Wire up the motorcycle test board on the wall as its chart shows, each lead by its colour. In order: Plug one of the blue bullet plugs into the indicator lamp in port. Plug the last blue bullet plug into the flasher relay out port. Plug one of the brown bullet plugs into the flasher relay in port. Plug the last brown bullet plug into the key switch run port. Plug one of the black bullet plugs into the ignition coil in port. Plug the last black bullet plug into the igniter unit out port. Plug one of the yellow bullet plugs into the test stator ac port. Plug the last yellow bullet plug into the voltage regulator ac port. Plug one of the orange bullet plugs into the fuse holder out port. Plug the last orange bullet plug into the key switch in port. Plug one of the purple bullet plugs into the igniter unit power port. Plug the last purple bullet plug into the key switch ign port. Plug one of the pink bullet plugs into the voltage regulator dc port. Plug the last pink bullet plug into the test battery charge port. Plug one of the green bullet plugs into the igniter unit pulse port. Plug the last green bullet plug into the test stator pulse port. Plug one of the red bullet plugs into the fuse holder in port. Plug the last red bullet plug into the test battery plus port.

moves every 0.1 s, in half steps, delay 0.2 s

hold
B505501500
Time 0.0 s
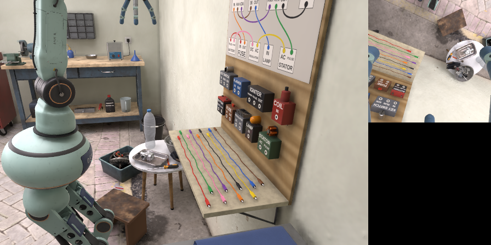C522 R451504551500600500490500600142t500418647i571541647m429541647e389473499

B517502500
B529504500
B532504500
B523503499
hold
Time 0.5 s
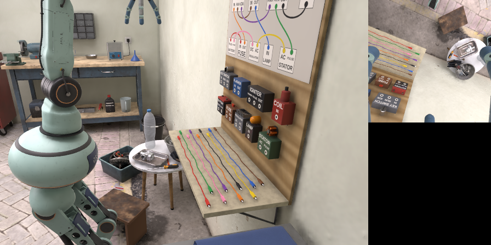C522 R461504553500600500490500600142t500418647i571541647m429541647e399473501

hold
hold
hold
hold
hold
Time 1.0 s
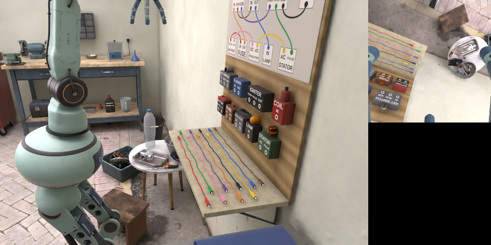C522 R462504554500600500491500600142t500418647i571541647m429541647e401473501

hold
Rt500504500i498499499m502499499
Rt500505501i492496502m508496502
Rt500527507i482489505m518489505
Rt500527506i482489504m518489504
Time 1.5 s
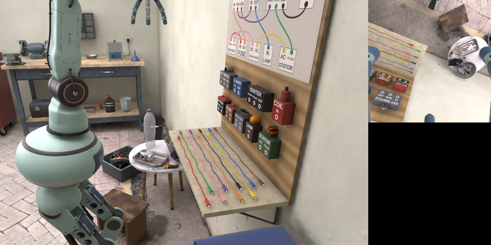C522 R463504554500600500491500600141t500421647i568539647m432539647e401473501

Rt500527505i482489504m518489504
Rt500532499i483491501m517491501
Rt500533495i486492500m514492500
Rt500533491
Rt500531486i493496498m507496498
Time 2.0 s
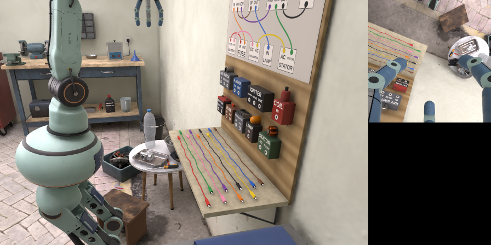C522 R463504554500600500491500600071t500468652i542524652m458524652e401473501

Rt500529483i494497498m506497498
Rt500526480i494497498m506497498
Rt500522479i495497497m505497497
R502502498t500518481i495497497m505497497
R512514488498502498500t500515484
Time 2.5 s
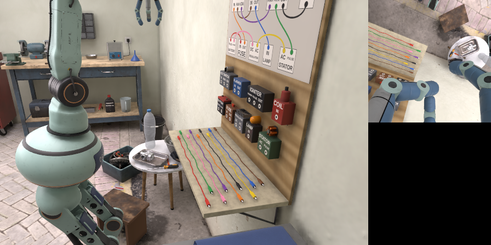C522 R463504554500600500491500600042t500512626i533519649m467519649e401473501

R522530474493504497500t500511484
R534546460490506498500t500506489
R545558453487508496500t500502494
R552566445485508496500t500499496
R554568443485506496500t500499497
